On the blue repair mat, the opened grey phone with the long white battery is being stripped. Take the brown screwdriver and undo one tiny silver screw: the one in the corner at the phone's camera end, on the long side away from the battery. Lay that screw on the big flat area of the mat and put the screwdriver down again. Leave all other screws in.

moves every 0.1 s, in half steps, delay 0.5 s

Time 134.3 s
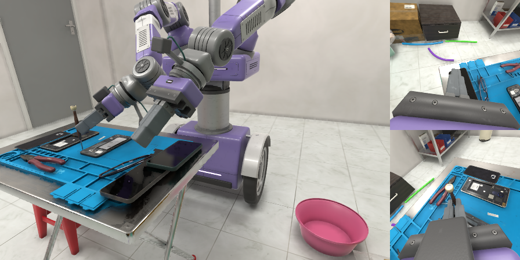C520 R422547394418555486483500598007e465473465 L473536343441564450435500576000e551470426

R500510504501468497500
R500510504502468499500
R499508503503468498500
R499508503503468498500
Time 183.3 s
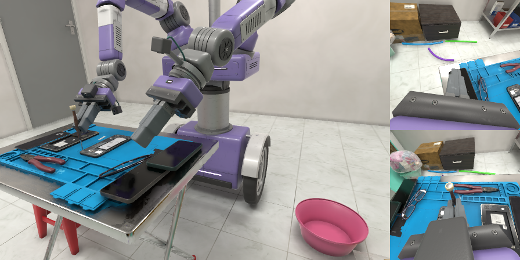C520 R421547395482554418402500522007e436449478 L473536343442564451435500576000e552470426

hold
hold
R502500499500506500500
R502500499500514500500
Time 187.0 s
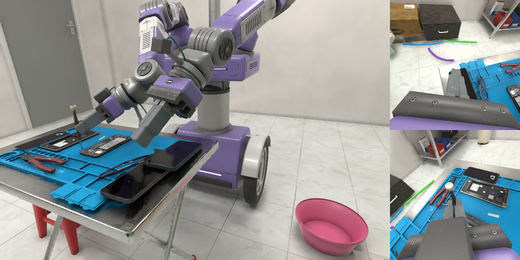C520 R422547394416552486484500599007e469475464 L473536343442564450435500576000e552470426

R501508502501474497500
R499508503501470497500
R499508503501470497500
R499508503502470499500
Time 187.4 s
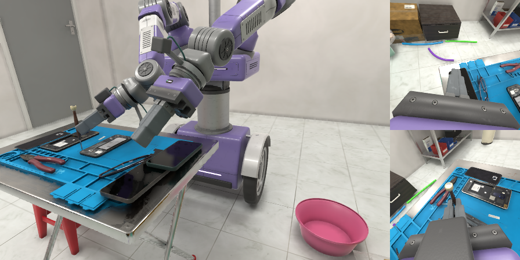C520 R422547394416552483480500598007e468472464 L473536343441564450435500576000e552470426

R501508502502470499500
R499508503503468498500
R499506503503468498500
R499504503501470497500
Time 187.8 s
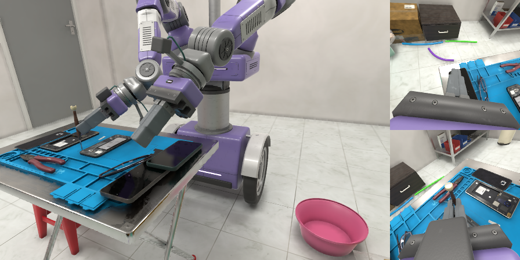C520 R422547394421551466460500592007e467463465 L473536343441564450435500576000e552470426

R499504503502470499500
R499504503502470499500
R499504503502470499500
R501506502502470499500
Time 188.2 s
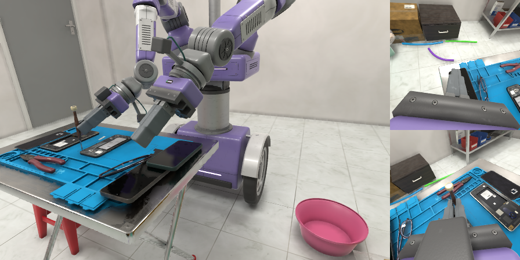C520 R422547394432552449440500580007e465456466 L473536343441564451436500576000e552470426

R501506502502470499500
R499504503502468499500
R499504503502468499500
R499504503502470499500
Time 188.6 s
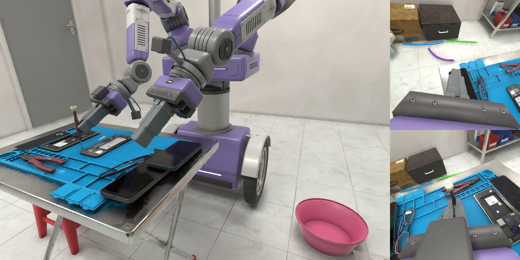C520 R421547395445552435424500565007e460451468 L473536343441564451436500576000e552470426

R500504500503470501500
R500504500503468501500
R499502498502468499500
R497502499500470500500
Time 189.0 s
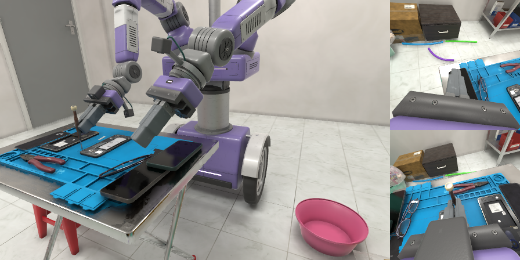C520 R421547395461552424411501546007e450450471 L473536343441564451435500576000e552470426

R499500498500470500500
R499500498500470500500
R499498498500472500500
R499496498498476501500
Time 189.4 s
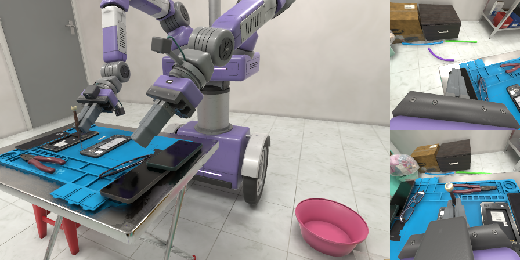C520 R421547395479552417403500524007e440450476 L473536343441564451436500576000e552470426

R499494498498482501500
R499494498500488500500
R499492498500494500500
R497492499
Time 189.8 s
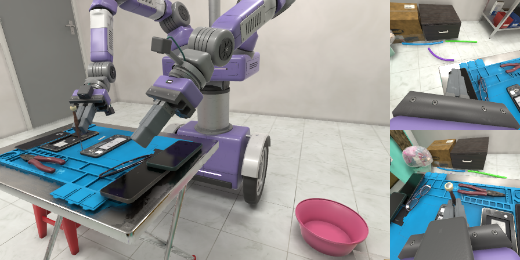C520 R421547395498553415400501503007e429452482 L473536343442564451436500576000e552470426

R500492500
R500494500
hold
hold
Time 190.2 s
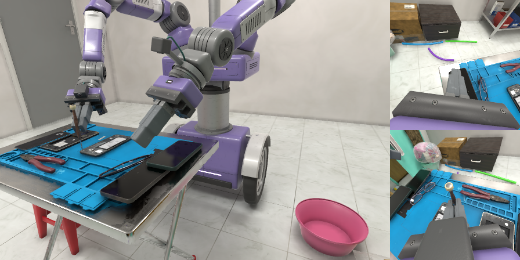C520 R421546394508553415400501490007e423454487 L473536343442564451436500576000e552470426

hold
R502498499500506500500
R502498496500514500500
R502500496500526500500
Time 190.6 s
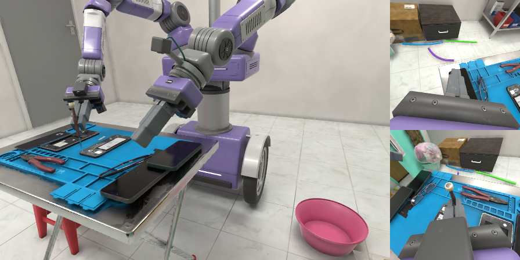C520 R421545394509552415400500490007e423453487 L473536343442564451435500576000e552470426

R502502499500538500500
R502502499501550502500e593474445
R500500500501560502500
R500500500501564502500
R498502501501564502500
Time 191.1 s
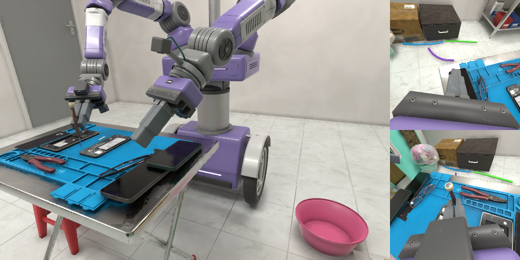C520 R421545394503552415400501497007e425452486 L473536343442564450435500576000e552470426

R500502500501562502500
R503500498498560501500e590524472
R504500495498558501500e548532483
R502502496500560500500e526548485
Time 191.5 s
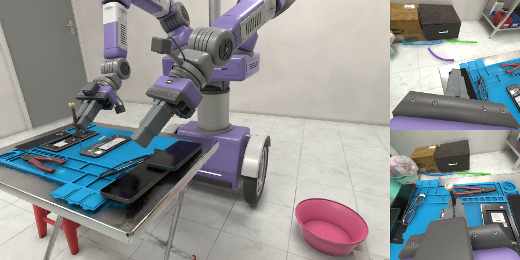C520 R421545394470553420406501535007e442448475 L473536343442564451435500576000e552470426

R500504500500564500500
R504506502500558500500
R502506503501550497500
R501504502501538497500
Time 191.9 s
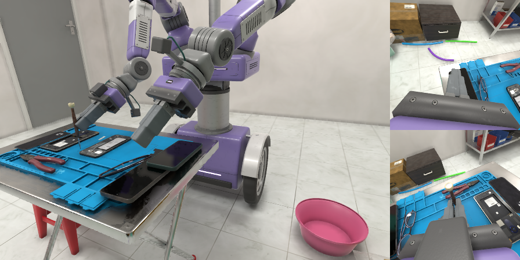C520 R421545394438552441431500572007e463450467 L473536343442564451435500576000e552470426

R500502500500524500500
R500500500498512501500
hold
hold
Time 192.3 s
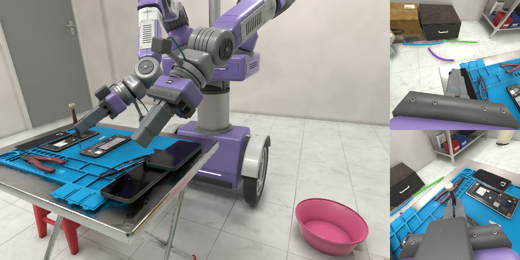C520 R422546393419552473468500595007e468462465 L473536343442564450435500576000e552470426

R499500498
R499502498502500499500
hold
R500502500
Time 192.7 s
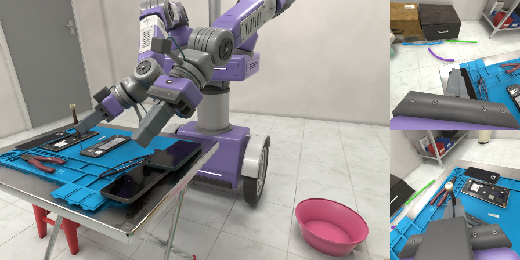C520 R422546394416553486484500599007e470474464 L473536343442564451435500576000e552470426

R500504500
R500504500
hold
R500502500
hold
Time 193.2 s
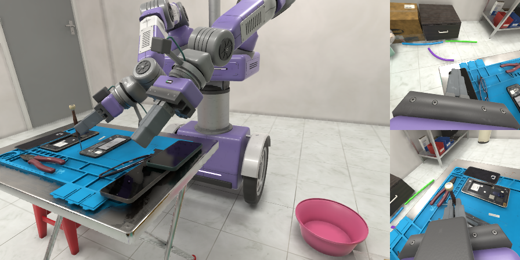C520 R422547393416553487484500599007e470475464 L473536343442564451435500576000e552470426

hold
hold
hold
R500498500
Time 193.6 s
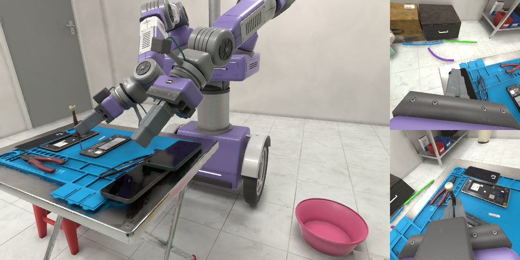C520 R422547393416553486484500599007e470475464 L473536343442564451435500576000e552470426

R500496500
R500496500
hold
R500500500
R500502500
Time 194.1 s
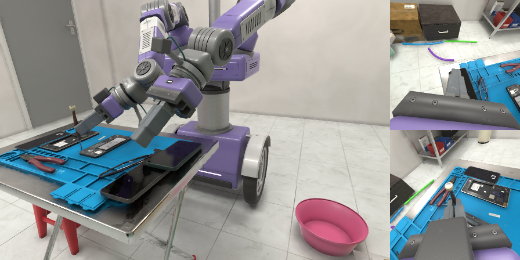C520 R422547393416553486484500599007e470475464 L473536343442564451435500576000e552470426

hold
R500504500
hold
hold
hold
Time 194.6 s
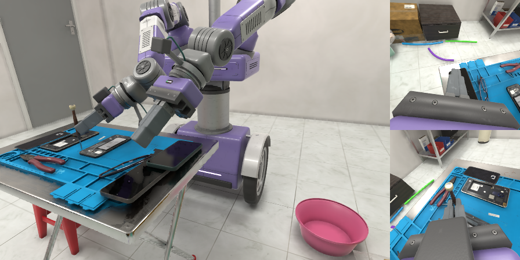C520 R422547393416553487484500599007e470475464 L473536343442564451435500576000e552470426

hold
R500504500499498498500
R500504500499494498500
R500504500500490500500
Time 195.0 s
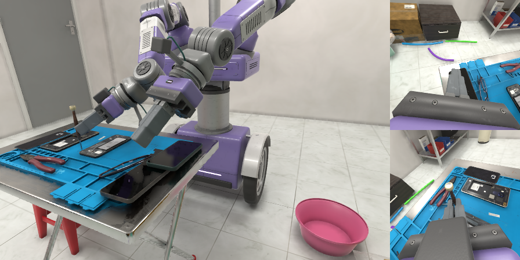C520 R422547393416553486484500599007e470475464 L473536343441564450435500576000e552470426

R500504500500484500500
R500504500499480498500
R498502501501474497500
R498502501502472499500
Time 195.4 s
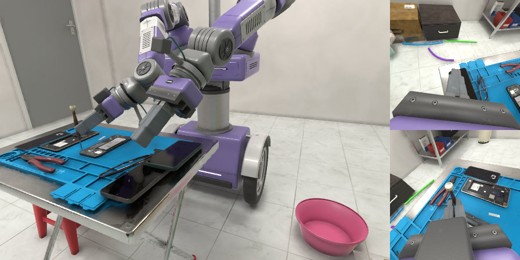C520 R422547393416553486483500599007e470475464 L473536343441564450435500576000e552470426

R499502503502470499500
R499502503500470500500
R499502503499470498500
R498502501502470499500
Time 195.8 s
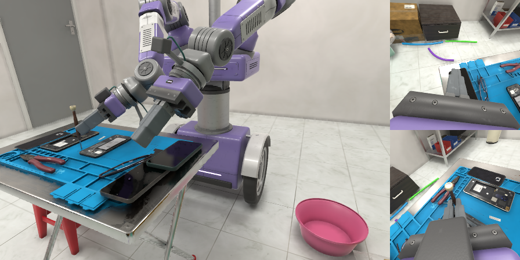C520 R422547394418553477473500596007e469468464 L473536343441564450435500576000e552470426

R498502501502470499500
R498502501502470499500
R499502503502470499500
R499502503500470500500
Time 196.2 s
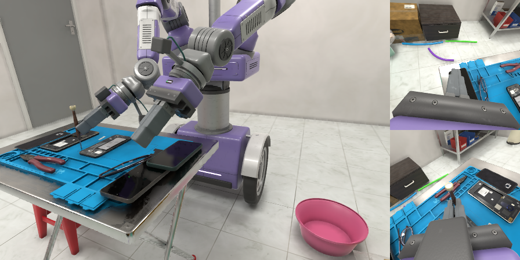C520 R422547394425553459452500588007e468458465 L473536343441564451435500576000e552470426

R498502501500470500500
R497502499502470499500
R499502498502470499500
R500502500500470500500
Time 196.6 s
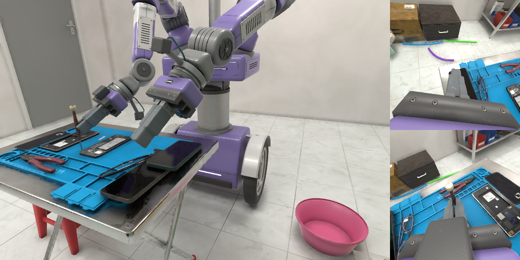C520 R422547394435553445436500577007e465453467 L473536343441564451436500576000e552470426

R500502500500470500500
R498502501500470500500
R497502499500470500500
R497502499500468500500
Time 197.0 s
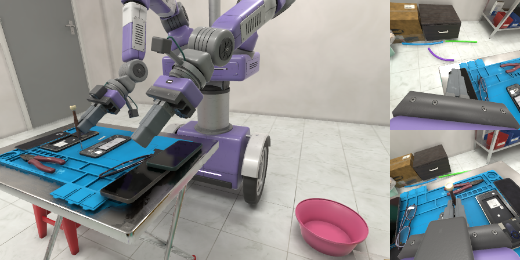C520 R421547394449553432420500560007e457450469 L473536343441564451436500576000e552470426

R497502499502468499500
R496498498500470500500
R496498498500470500500
R498498497500470500500
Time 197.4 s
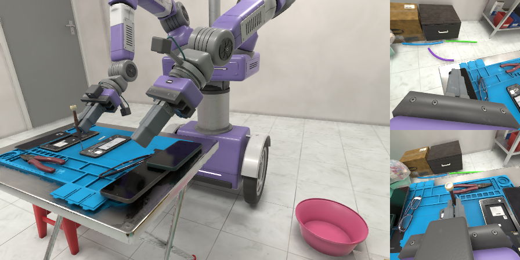C520 R421547394468553421408501538007e446449473 L473536343441564451436500576000e552470426

R499496498498472501500
R497496499498476501500
R499496498500482500500
R500498500500488500500
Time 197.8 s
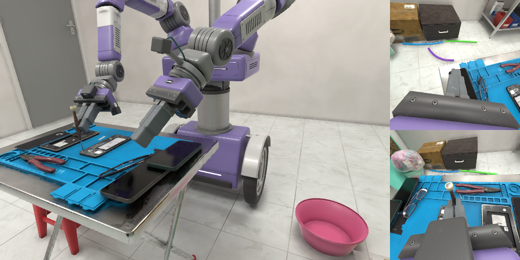C520 R421547395487553416401501516007e435450479 L473536343441564451436500576000e552470426

R500496500
R500494500500498500500
R500492500
R500494500
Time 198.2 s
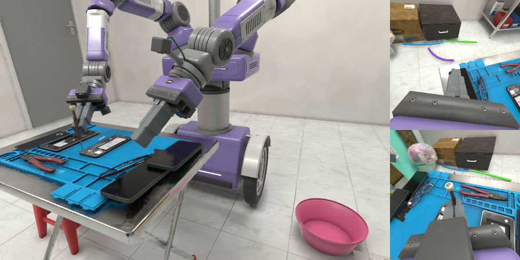C520 R421547394504553415400500496007e425453485 L473536343441564451436500576000e552470426

R500496500
hold
hold
hold
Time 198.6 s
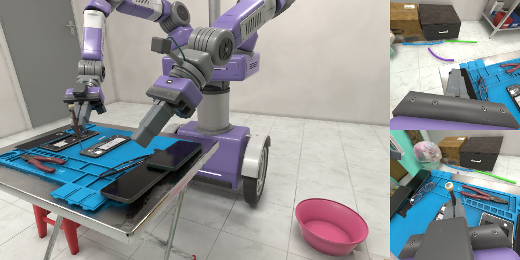C520 R421546394509553416400500490007e423454487 L473536343442564451435500576000e552470426

R502500499500506500500
R503500501500514500500
R503500501500526500500
R502500499500538500500
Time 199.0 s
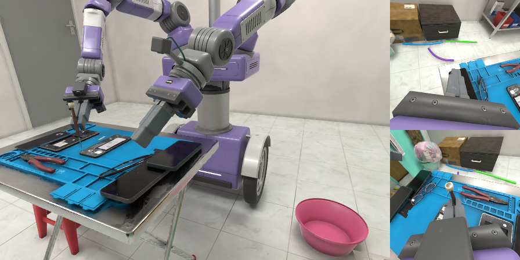C520 R421545394509553416401500490007e423453487 L473536343442564451435500576000e552470426

R501502497500552500500e595474444
R499502498501560502500
R500500500499562503500
R498500501501562502500
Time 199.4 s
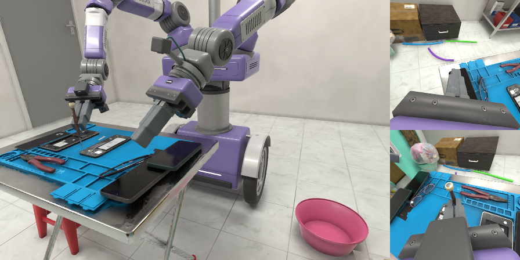C520 R421545394503553415400501497007e425452486 L473536343442564451435500576000e552470426

R500502500501560502500
R503500498500558500500e595522472
R503500498500556500500e559530481
R502502496500558500500e527542486
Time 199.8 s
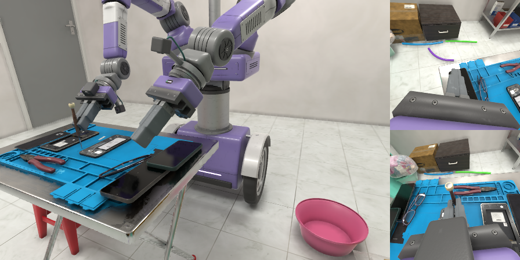C520 R421545394471553421406501535007e442447475 L473536343442564451435500576000e551470426

R502504499500562500500
R503506501500560500500
R503506501500552500500
R501504502502540499500
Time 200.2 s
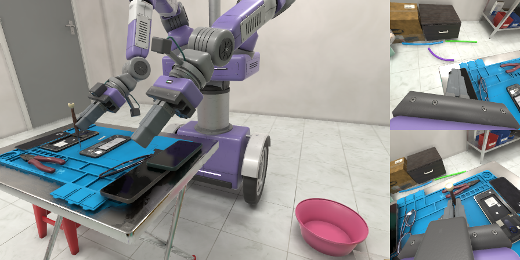C520 R421545394440553440430500571007e464450467 L473536343442564451435500576000e552470426

R500502500500526500500
R500500500498514501500
hold
hold
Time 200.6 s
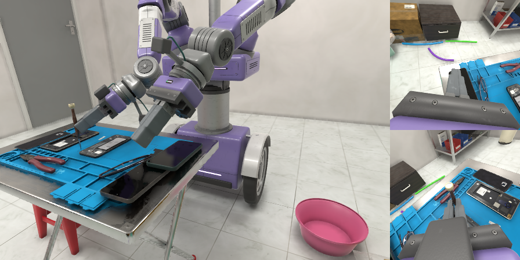C520 R422546393421553468462500592007e469461465 L473536343442564450435500576000e552470426

hold
hold
hold
R500500500
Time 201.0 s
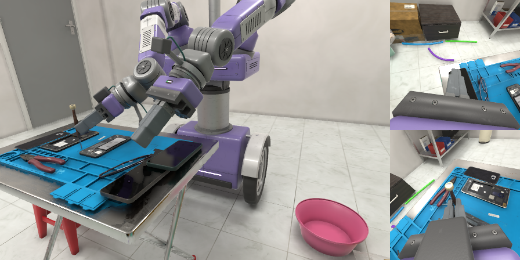C520 R422547394416553486483500599007e470474464 L473536343442564451435500576000e552470426

R500502500
hold
R500504500
R500504500
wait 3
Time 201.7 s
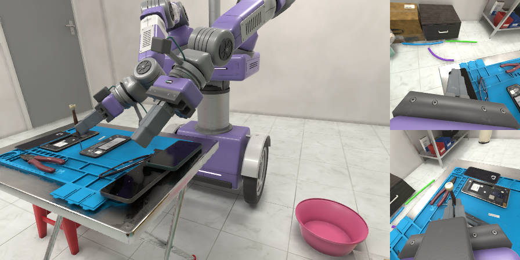C520 R422546394416553486483500599007e470474464 L473536343442564451435500576000e552470426

R500498500
R500496500
R500496500
hold
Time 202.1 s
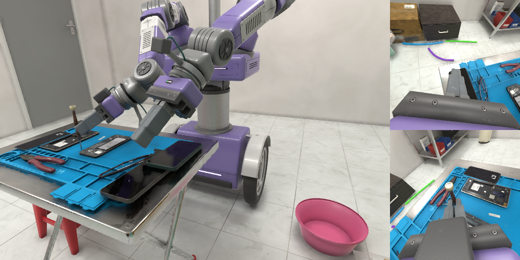C520 R422547394416553486483500599007e470474464 L473536343442564451435500576000e552470426

R500500500
R500502500
R500504500
hold
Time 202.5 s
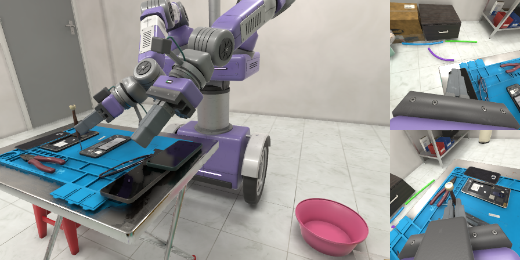C520 R422547394416553486483500599007e470474464 L473536343442564451435500576000e552470426

R500502500
hold
hold
R500498500
R501496502
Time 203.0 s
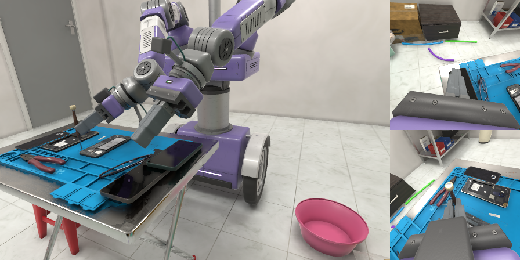C520 R422547394416553486483500599007e470474464 L473536343442564451435500576000e552470426

hold
hold
R498500501
R498502501
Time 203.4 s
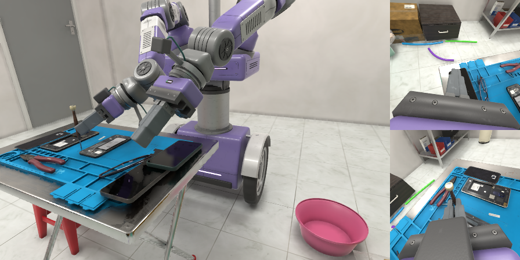C520 R422547394416553486483500599007e470474464 L473536343442564451435500576000e552470426

hold
R500504500
hold
hold
hold
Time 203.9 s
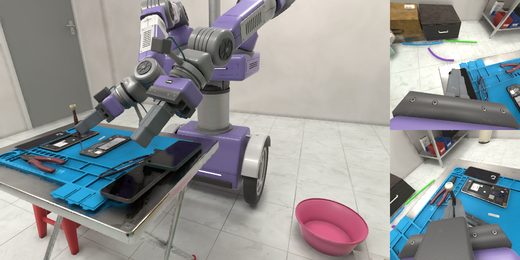C520 R422547394416553486483500599007e470473464 L473536343442564451435500576000e552470426

hold
hold
R500504500
R500506500
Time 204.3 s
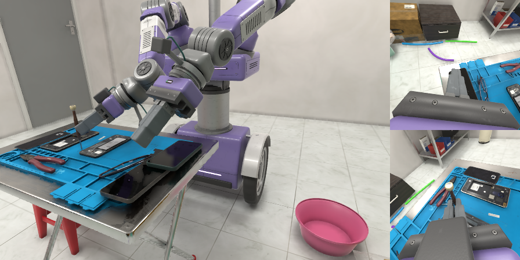C520 R422547394416553486483500599007e470474464 L473536343442564451435500576000e552470426

R500508500501496497500
R500508500501490497500
R500508500502484499500
R500508500502480499500
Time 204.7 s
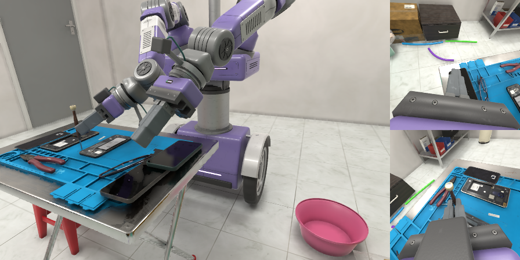C520 R422547394416553486483500599007e470474464 L473536343442564451435500576000e552470426

R501508502501474497500
R499508503501470497500
R499508503501470497500
R499508503501470497500
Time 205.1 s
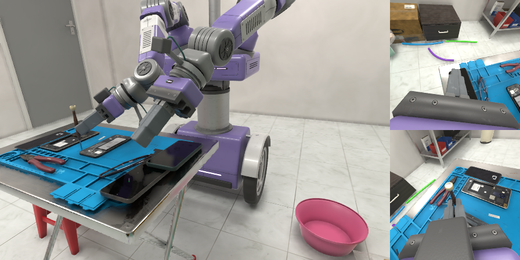C520 R422547394417553483480500598007e470472464 L473536343441564450435500576000e552470426

R500508504501470497500
R500508504502470499500
R499508503502470499500
R499508503503468498500
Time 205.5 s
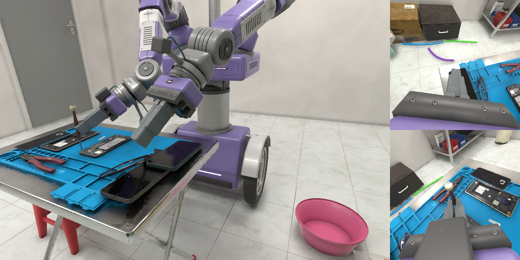C520 R422547394421552468462500593007e469463464 L473536343441564450436500576000e552470426

R499508503503468498500
R500508504502470499500
R500508504502470499500
R499508503503470498500
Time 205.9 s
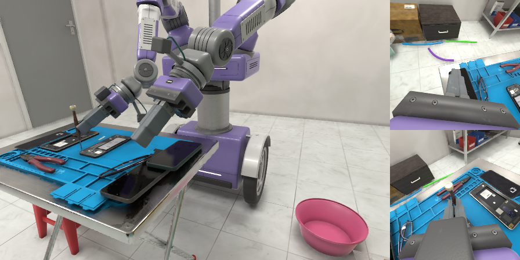C520 R422547394430552451443500582007e468455465 L473536343441564450436500576000e552470426

R499508503503468498500
R499508503503468498500
R499508503503470498500
R499508503503470498500
